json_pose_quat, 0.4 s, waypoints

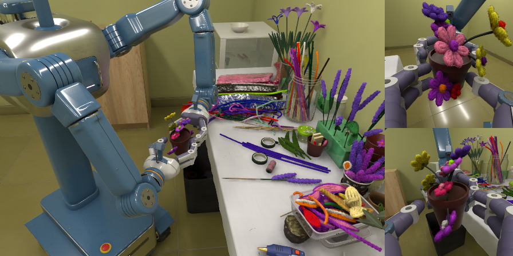R 526 79 126, -34 94 -3, 94 34 0, 71, tips 0 -45 146, 12 44 147, -12 44 147. L 514 115 116, 34 -93 -18, -94 -34 0, 46, tips 0 33 145, 12 -33 146, -12 -28 146. Camera 976 -381 609, -54 63 -55, 76 64 -1
{"right": {"position": [0.526, 0.079, 0.126], "rotation": [0.571, -0.414, -0.586, -0.399], "gripper": 0.071, "thumb": [0.000, -0.045, 0.146], "index": [0.012, 0.044, 0.147], "middle": [-0.012, 0.044, 0.147]}, "left": {"position": [0.514, 0.115, 0.116], "rotation": [0.368, 0.627, -0.441, 0.526], "gripper": 0.046, "thumb": [0.000, 0.033, 0.145], "index": [0.012, -0.033, 0.146], "middle": [-0.012, -0.028, 0.146]}}

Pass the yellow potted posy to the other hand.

{"right": {"position": [0.526, 0.082, 0.126], "gripper": 0.072}, "left": {"gripper": 0.031, "thumb": [0.000, 0.027, 0.144], "index": [0.012, -0.028, 0.146], "middle": [-0.012, -0.025, 0.145]}}
